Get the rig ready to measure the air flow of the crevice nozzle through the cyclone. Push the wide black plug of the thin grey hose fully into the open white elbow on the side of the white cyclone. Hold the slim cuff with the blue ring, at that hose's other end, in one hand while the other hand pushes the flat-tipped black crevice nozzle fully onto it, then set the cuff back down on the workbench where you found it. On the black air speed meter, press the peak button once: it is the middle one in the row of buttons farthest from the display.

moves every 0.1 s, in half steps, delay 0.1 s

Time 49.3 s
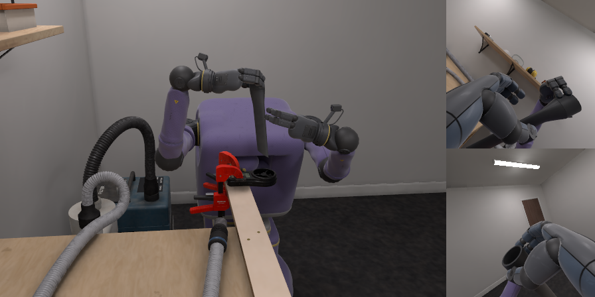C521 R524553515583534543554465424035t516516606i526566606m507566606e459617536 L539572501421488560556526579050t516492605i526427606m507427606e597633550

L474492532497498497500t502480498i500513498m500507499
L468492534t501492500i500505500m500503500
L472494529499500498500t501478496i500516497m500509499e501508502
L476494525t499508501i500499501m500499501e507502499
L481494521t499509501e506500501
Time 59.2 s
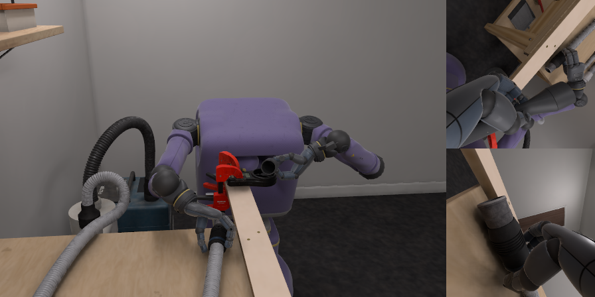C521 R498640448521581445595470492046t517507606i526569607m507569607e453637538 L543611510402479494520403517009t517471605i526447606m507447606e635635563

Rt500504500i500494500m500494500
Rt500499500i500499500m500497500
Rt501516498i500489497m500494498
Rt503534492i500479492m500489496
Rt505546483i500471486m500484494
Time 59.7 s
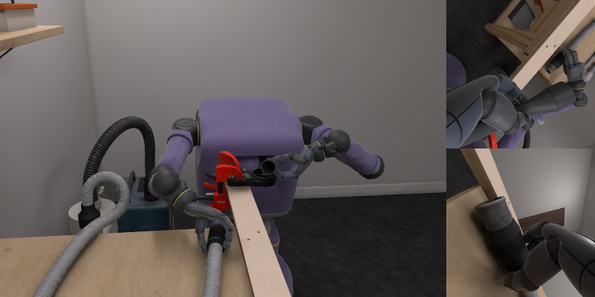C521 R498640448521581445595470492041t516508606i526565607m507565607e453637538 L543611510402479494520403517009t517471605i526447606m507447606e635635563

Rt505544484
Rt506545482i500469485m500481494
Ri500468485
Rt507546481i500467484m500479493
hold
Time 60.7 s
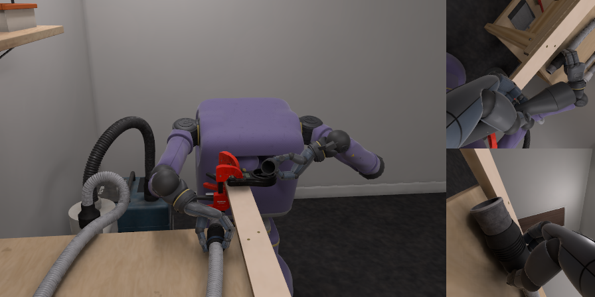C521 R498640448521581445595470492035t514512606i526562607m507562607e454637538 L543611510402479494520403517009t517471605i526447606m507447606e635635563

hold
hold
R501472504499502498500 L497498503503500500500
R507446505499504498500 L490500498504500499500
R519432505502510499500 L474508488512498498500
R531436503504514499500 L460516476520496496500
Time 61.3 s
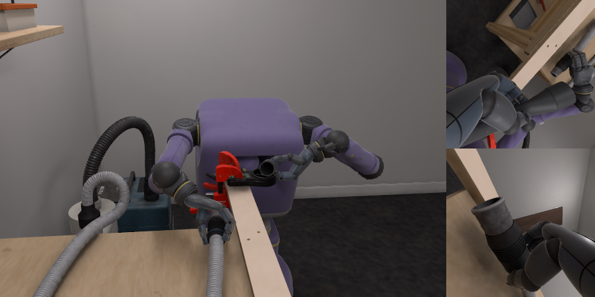C521 R499633448520580444595469490035t514511606i526562607m507562607e454634537 L541612509402480494519403514009t517471605i526447606m507447606e634635562

R535448502503516497500 L453518472522494495500
R535462502502518499500 L454518473522494495500
R530472501502516499500 L458516478520496496500
R528478503502512499500e516482497 L465512480516496497500
R523482502500510500500 L472510485513496497500
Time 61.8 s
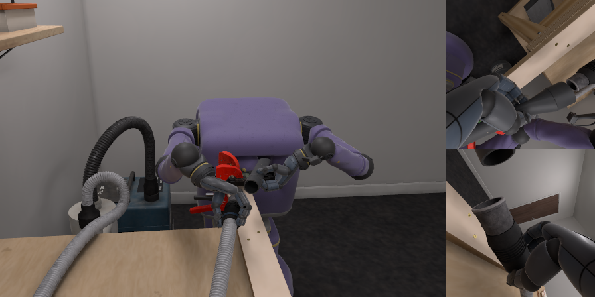C521 R508622447512582444592469475035t514511606i526562607m507562607e459627536 L529617501402486486515401495009t517471605i526447606m507447606e623632555

R515484503499508498500 L477506488510496497500
R509490505 L488502495506498498500
R504494505500502500500
hold
hold
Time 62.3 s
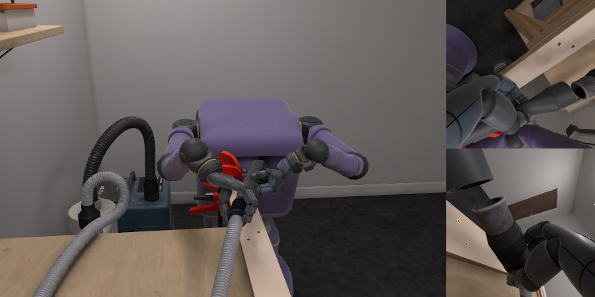C521 R511620447510582444590469470035t514511606i526562607m507562607e461625536 L525619498402488483514402488009t517471605i526447606m507447606e617631553

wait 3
R501498504
L500496503
hold
hold
L497492497500498500500
L492490491500496500500
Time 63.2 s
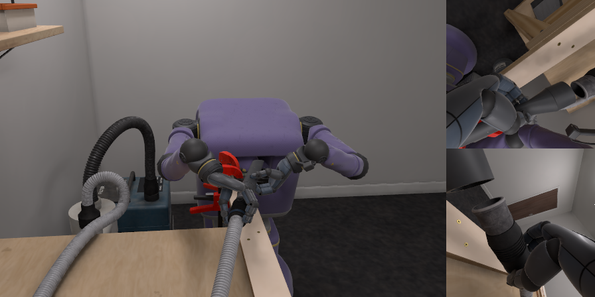C521 R511620447510582444590469470035t514511606i526562607m507562607e461625536 L525619498402488483514402488009t517471605i526447606m507447606e617631553

L491490489500494500500
L492490491
L497492497500498500500
hold
hold
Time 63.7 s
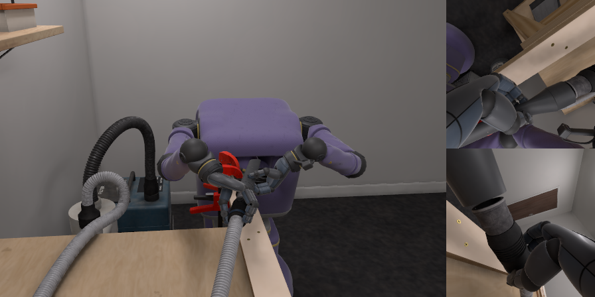C521 R511620447510582444590469470035t514511606i526562607m507562607e461625536 L524618495403489480514402488009t517471605i526447606m507447606e615629552

L500496500
L500496497502498499500
L499498496
L499498496
L501498494
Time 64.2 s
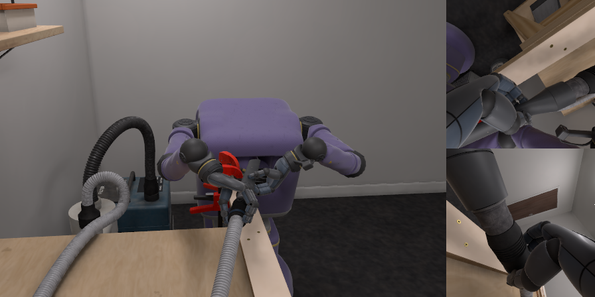C521 R511620447510582444590469470035t514511606i526562607m507562607e461625536 L524618493403489479513402488009t517471605i526447606m507447606e614628552

L499498493
L498498491
L498498491
L498496491
L498496491
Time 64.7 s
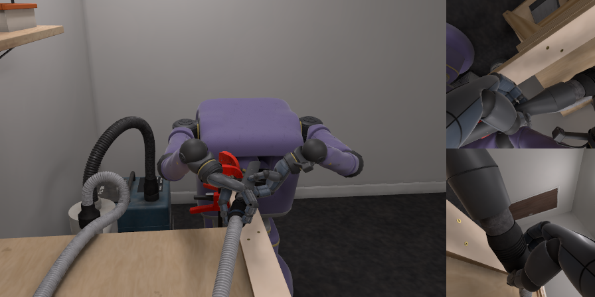C521 R511620447510582444590469469035t513512606i526562607m507562607e461625536 L523618491403489479513402488009t516471605i526447606m507447606e612628551

L498498488
L498498488
R501496507 L499498490
L500498487
Rt509550478i500464481m500476491 L498498486
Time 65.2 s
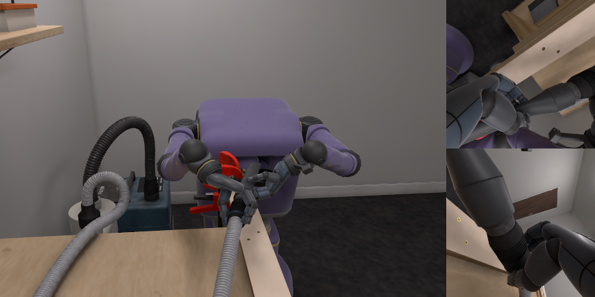C521 R510621446509582444590469469035t513512606i526562608m507562608e461625536 L522618489403489480513402487009t516471605i526447606m507447606e609627551

L500498484
L500498482
L499498480t507462477m500516493
L500498482
L500498484
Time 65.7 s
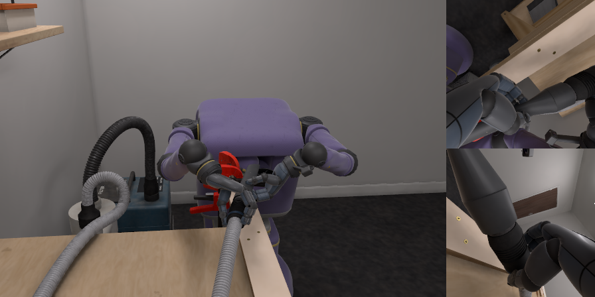C521 R510621446509582444590469469035t512512606i526562608m507562608e461625536 L522618486403489480513402487009t515471605i526447606m507447606e606626550

L500498484
L500498482
L500498482
L502498480
L502498477
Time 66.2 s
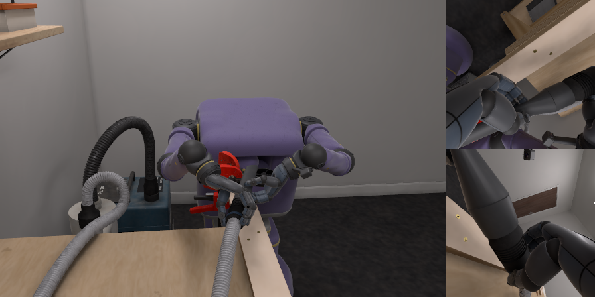C521 R510621445509582443590469468035t512512606i526562608m507563608e461625536 L521618484402490481513402487009t514471605i526447606m507447606e603625550

L502498475
L502496475
R501496504500500500500 L501498504500500500500
L504498507
R501494510
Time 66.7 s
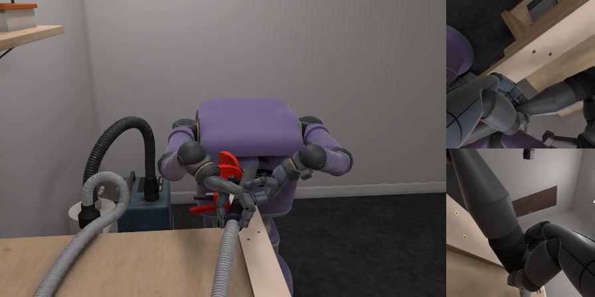C521 R509621444508582444589469467035t513512606i526562608m507562608e462624536 L521619483402490481513402486009t515471605i526447606m507447606e602625549

hold
hold
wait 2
L502496506
L505496509
L505496512
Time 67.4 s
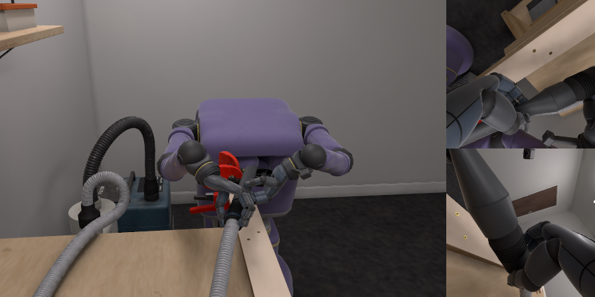C521 R509621445508582443589469467035t513512606i526562608m507562608e461625536 L520619483402490481513402486009t515471605i526447606m507447606e602625549

L503496513
L502498514
L503498516
L503496516
R500496503 L500496503500500500500
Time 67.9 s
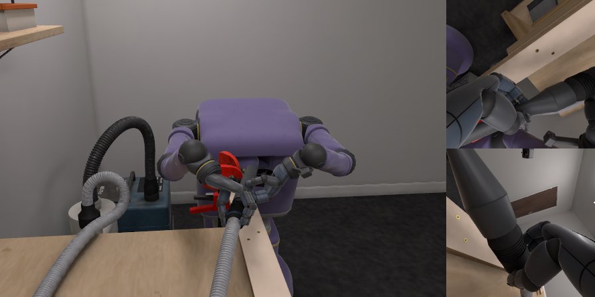C521 R510621446508582444589469468035t513511606i526562608m507561608e461625536 L521619485402490480513402486009t516471605i526447606m507447606e604626550

hold
R500498503
hold
hold
hold
L500498503500502500500t503473487i500519490m500511495
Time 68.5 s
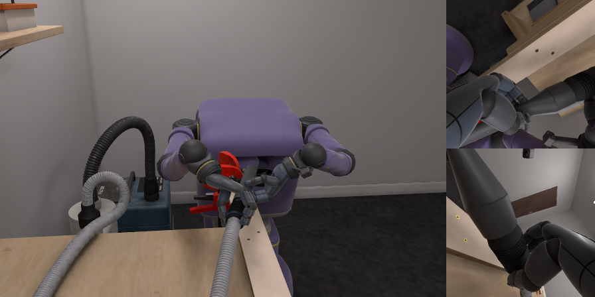C521 R510621446508582443589469468035t512511606i526562608m507562608e461625536 L521618485402490480513402486009t516471605i526447606m507447606e604626550

Lt500493498i500505498m500503499
L501496504t500502500i500498500m500498500
Lt500503500i500496500m500496500
Lt500507500i500494500m500493500
Lt501520499i500481499m500482499
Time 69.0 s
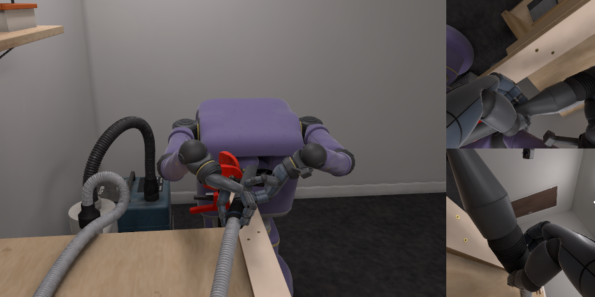C521 R510621446508582443589469468035t512511606i526562608m507562608e461625536 L521619485402490481513402486015t516474605i526444607m507444607e604626550

Lt501522500i500479499m500478499
Lt501517500i500485500m500485500
Lt501508500i500494500m500494500
hold
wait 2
L509498505
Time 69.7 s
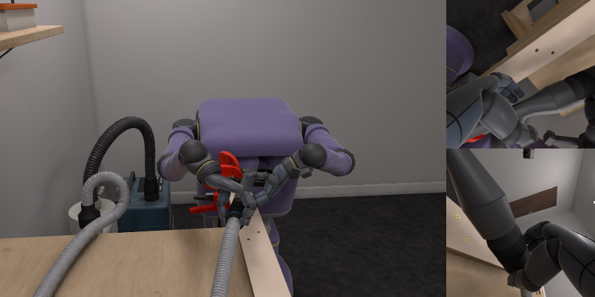C521 R510621446508582443589469468035t512511606i526562608m507562608e461625536 L521618485402490481513402486057t517496605i526424606m507424606e604626550

L536500509
R497502505500496500500 L563502513
R488522505499488498500 L576498513498496501500
R477540504496480498500 L567492509500494503500
R467550504494476499500 L545490504500494503500
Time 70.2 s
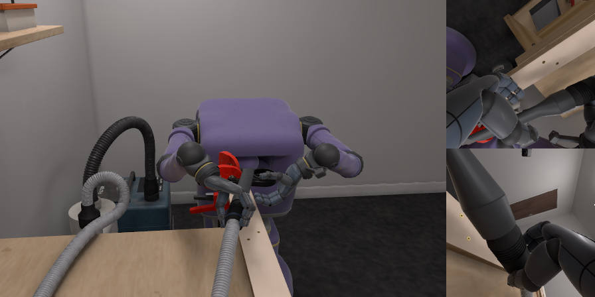C521 R509623446511582443591468472035t512511606i526562608m507562608e460627536 L533619486403489480513402487057t517496605i526424606m507424606e613629552

R461548506494476499500 L523490502
R460544508494480499500 L508494501500498500500
R467536507494484502500
R481530505
R493522504500498500500
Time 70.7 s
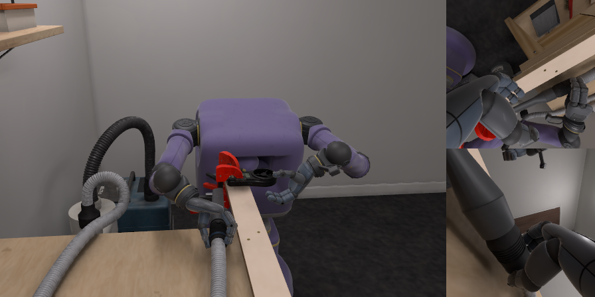C521 R499637446523579442594467493035t512511606i526562608m507562608e454635537 L539618486403488477515402487057t517496605i526424606m507424606e618630553

R498510504
R499498506500500500500 L500496503
hold
R501498504
hold
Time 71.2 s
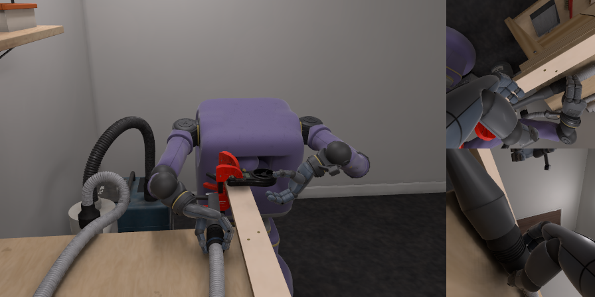C521 R498640446523578442594467494035t512511606i526562608m507562608e453637538 L539618486403488477515402487057t517496605i526424606m507424606e618630553

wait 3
Rt509548481i500467483m500479492
Rt506532494i500482494m500492498
Rt504498502i500512501m500516501
Rt505480499i500529499m500529499
Rt505476497i500532497m500531497
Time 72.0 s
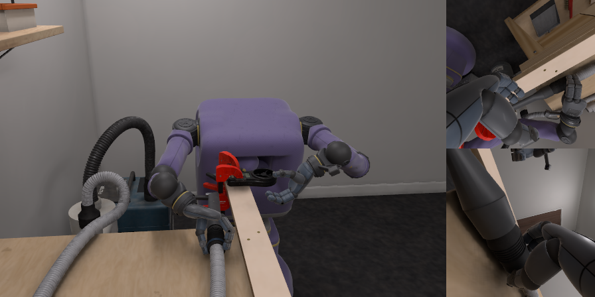C521 R498640446523578443594467494041t514511607i526567609m507567609e454637538 L539618486403488477515402487057t517496605i526424606m507424606e618630553

Ri500522497m500522497
R501498504t501490497i500508498m500508498
Rt500495499i500501500m500501500
Ri500499500m500499500
Ri500499500m500499500
R500498503t501499500
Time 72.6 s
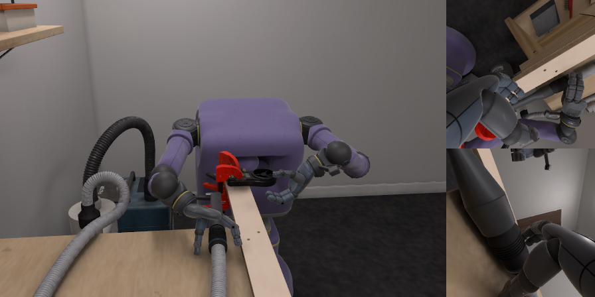C521 R499640446523579443594467494083t516487603i526592606m507592606e454637538 L539618486403488477515402487057t517496605i526424606m507424606e618630553

hold
Rt502500500
hold
Rt502501500
hold
R499492508
R495474525t503502500
R492454543500502497500t501501500
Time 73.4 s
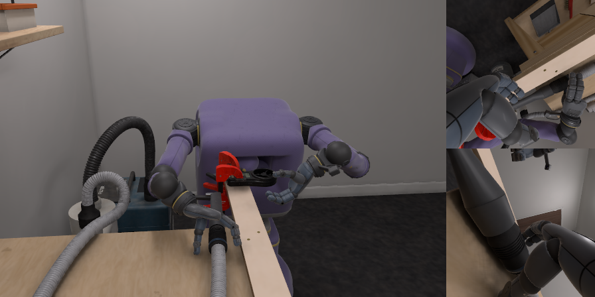C521 R498640447523579443594468494083t517488603i526592606m507592606e453637538 L539618486403488477515402487057t517496605i526424606m507424606e618630553

R496442564506504495500t499500500
R504444577513506494500t499500501
R513454585519510492500
R520460590522512489500
R523464593524512488500
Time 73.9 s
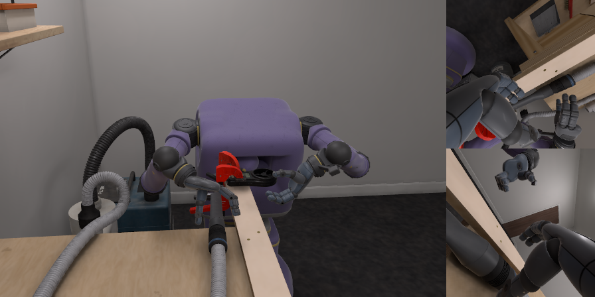C521 R498628461524581447593465487083t517488604i526592606m507592606e444642541 L539618486403488477515402487057t517496605i526424606m507424606e618630553

R524464592524514488500t499500500
R523466590525514490500
R523466590525512490500e490494503
R523464590525512490500
R524464592527514488500
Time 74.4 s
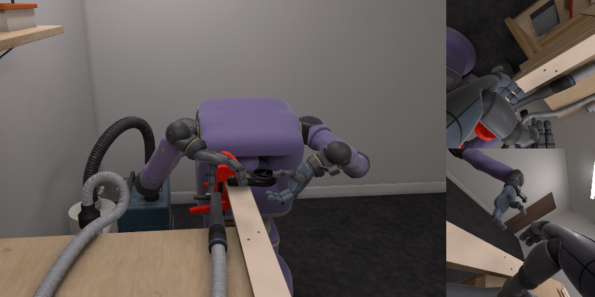C521 R505618489527589464585460465083t517489604i526592606m507592606e439643543 L539618486403488477515402487057t517496605i526424606m507424606e618630553

R523466590525514487500
R523466590524514488500
R523466590525512490500
R523472585522510489500
R524492576515508487500
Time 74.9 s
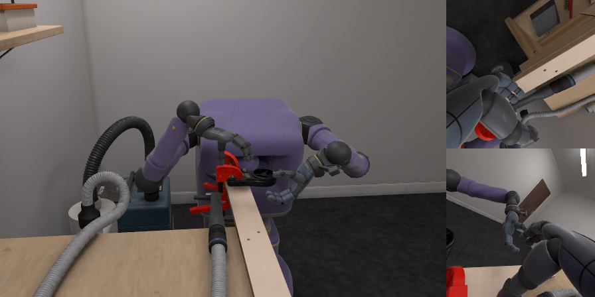C521 R511609514533592482575462446083t517489604i526592606m507592606e441639541 L539618486403488477515402487057t517496605i526424606m507424606e618630553

R524514563508504485500
R522532542498496486500
R519540526493492488500
R514538517490494491500
R510528512491496492500
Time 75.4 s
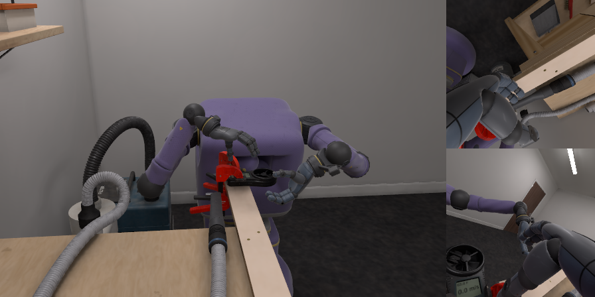C521 R518614528544588485570456443083t517489604i526592606m507592606e442647543 L539618486403488477515402487057t517496605i526424606m507424606e618630553

R505514506
hold
hold
hold
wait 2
R500496500
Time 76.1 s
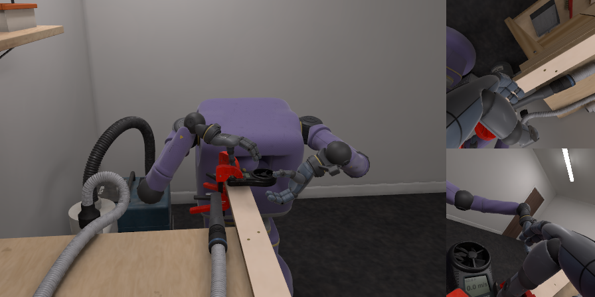C521 R519618529548586483569451446083t517489604i526592606m507592606e441653546 L539618486403488477515402487057t517496605i526424606m507424606e618630553

hold
hold
R500498503
R500502503
R503506503
R503506503
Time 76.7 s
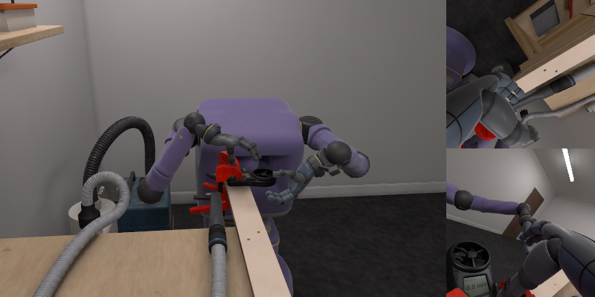C521 R519618529548586483569451446083t517489604i526592606m507592606e441653546 L539618486403488477515402487057t517496605i526424606m507424606e618630553

R503506503
R500508503
R500508503
R501506502
R503506503
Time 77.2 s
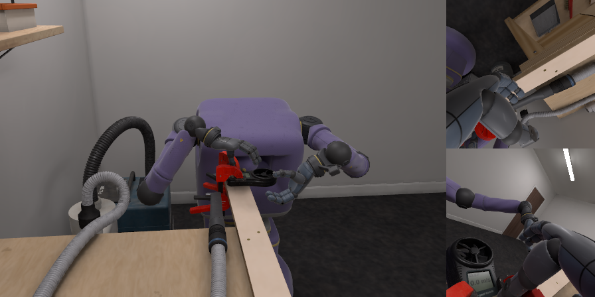C521 R520621529548586483569451446083t517489604i526592606m507592606e440655547 L539618486403488477515402487057t517496605i526424606m507424606e618630553

R501508504
R500508503
R500508503
R500506503
R501506502
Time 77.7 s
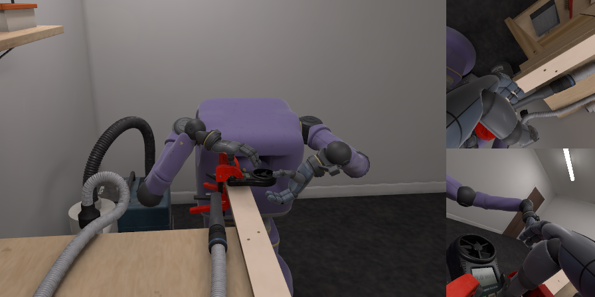C521 R520624529548586483569451446083t517489604i526592606m507592606e439658549 L539618486403488477515402487057t517496605i526424606m507424606e618630553

R501504502
R500502503
R500502503
hold
R501502502
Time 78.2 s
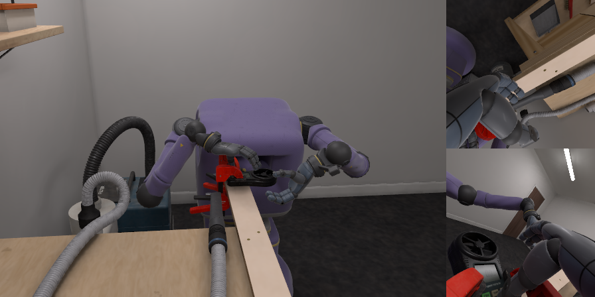C521 R520625529548586483569451446083t517489604i526592606m507592606e439659549 L539618486403488477515402487057t517496605i526424606m507424606e618630553

R501498502t501500500
hold
hold
R500498503
hold
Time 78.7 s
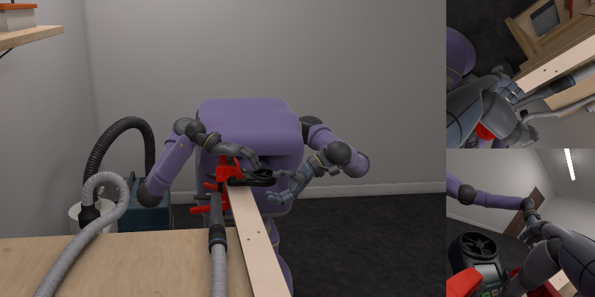C521 R520625529547586483569452446083t517489604i526592606m507592606e439659549 L539618486403488477515402487057t517496605i526424606m507424606e618630553

hold
R501490502
R501478502
R501462502
R500448503
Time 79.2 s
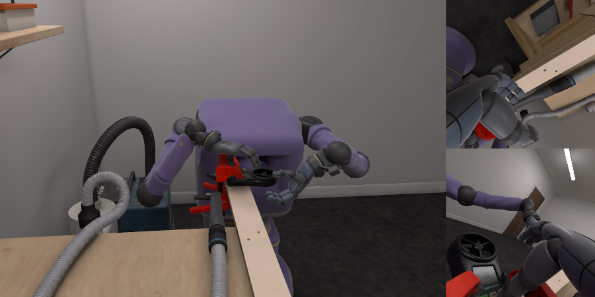C521 R520623529547586483569451446083t517489604i526592606m507592606e439657548 L539618486403488477515402487057t517496605i526424606m507424606e618630553

R501434504
R500424503
R501424502
R501434502
R500460503
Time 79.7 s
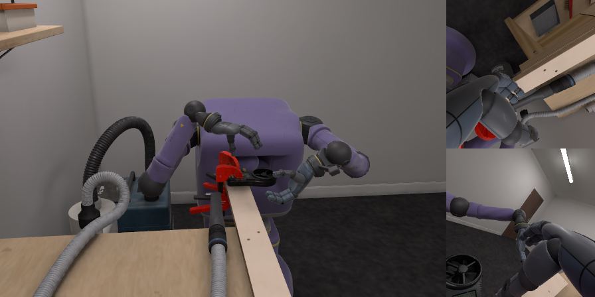C521 R520606529548586483569451446083t517489604i526592606m507592606e444642541 L539618486403488477515402487057t517496605i526424606m507424606e618630553

hold
hold
hold
hold
hold
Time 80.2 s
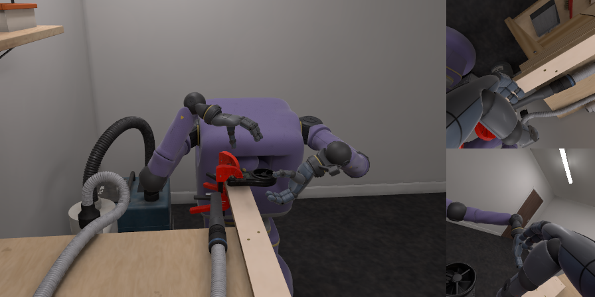C521 R520601529548586483569451446083t517489604i526592606m507592606e445638540 L539618486403488477515402487057t517496605i526424606m507424606e618630553

hold
hold
hold
hold
hold
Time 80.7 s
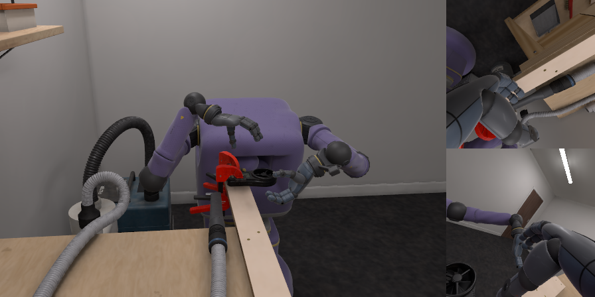C521 R520601529548586483569451446083t517489604i526592606m507592606e445638540 L539618486403488477515402487057t517496605i526424606m507424606e618630553

done
